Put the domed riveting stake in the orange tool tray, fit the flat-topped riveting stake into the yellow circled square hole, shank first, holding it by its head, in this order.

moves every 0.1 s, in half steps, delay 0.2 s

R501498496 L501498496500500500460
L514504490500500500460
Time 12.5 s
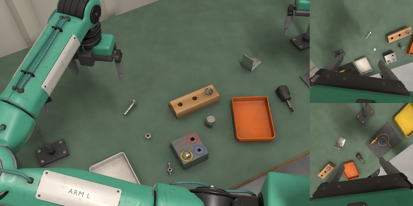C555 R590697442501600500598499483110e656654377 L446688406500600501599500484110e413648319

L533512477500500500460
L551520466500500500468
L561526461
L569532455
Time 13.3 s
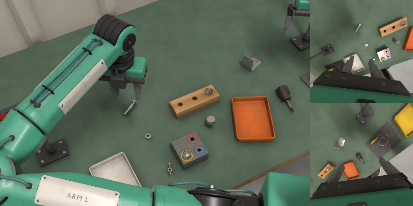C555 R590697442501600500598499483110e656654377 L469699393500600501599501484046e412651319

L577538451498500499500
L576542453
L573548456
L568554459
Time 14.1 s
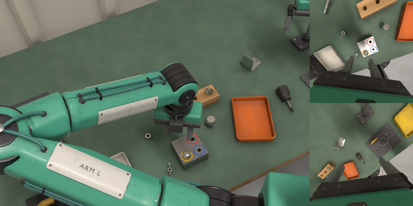C555 R590697442501600500598499483110e656654378 L498721375500600500599500483046e421637333

L510544495
L505528497
hold
hold
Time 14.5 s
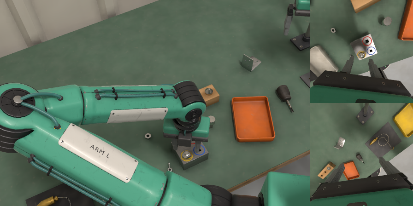C555 R590697442501600500598499483110e656654378 L501732374500600500599500483046e424636341

L501498498
hold
L501502498
L503514497
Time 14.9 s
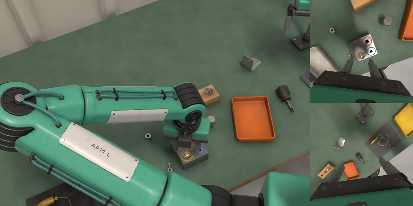C555 R590697442501600500598499483110e656654377 L501732374500600500599500483046e424636341

L503526497
L503528497
L501524496
L501520496
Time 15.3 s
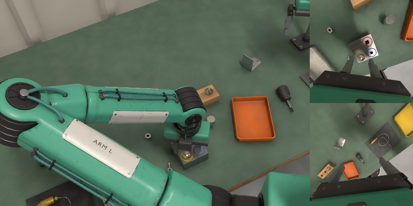C555 R590697442501600500598499483110e656654377 L501737373500600500599500483046e426637344

L501514496
L501506496
hold
hold
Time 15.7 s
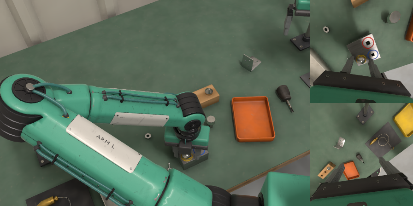C555 R590697442501600500598499483110e656654378 L501741373500600500599500483046e426638346

L503498499500500500460
L503498499500500500460
L501498498500500500460
hold
hold
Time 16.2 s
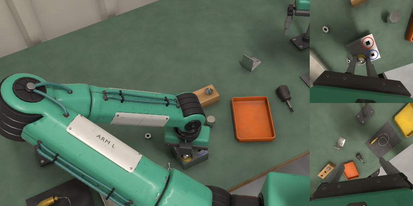C555 R590697442501600500598499483110e656654378 L501741373500600500599500483024e426638347

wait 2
L501496498
L503484499
L502468501
L502452501
